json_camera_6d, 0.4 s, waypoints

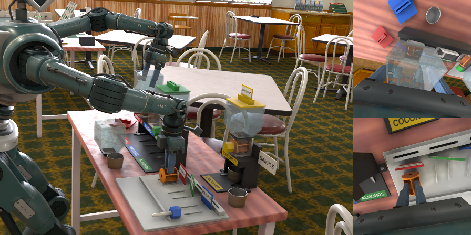R -24 166 1429, -8 95 31, 37 32 -87, 15. L -114 -146 1735, -32 93 20, 40 32 -86, 93. Base. Camera 667, 8 -95 -31
{"right": {"position": [-0.024, 0.166, 1.429], "rotation": [0.925, -0.046, 0.378, 0.372, 0.319, -0.872], "gripper": 0.015}, "left": {"position": [-0.114, -0.146, 1.735], "rotation": [0.861, 0.193, 0.470, 0.397, 0.320, -0.860], "gripper": 0.093}, "base": [0.000, 0.000, 0.000]}

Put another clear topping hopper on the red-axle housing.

{"right": {"position": [-0.024, 0.166, 1.429], "rotation": [0.925, -0.046, 0.377, 0.372, 0.317, -0.872], "gripper": 0.000}, "left": {"position": [-0.114, -0.145, 1.736], "rotation": [0.862, 0.193, 0.469, 0.397, 0.321, -0.860], "gripper": 0.106}, "base": [0.000, 0.000, 0.000]}
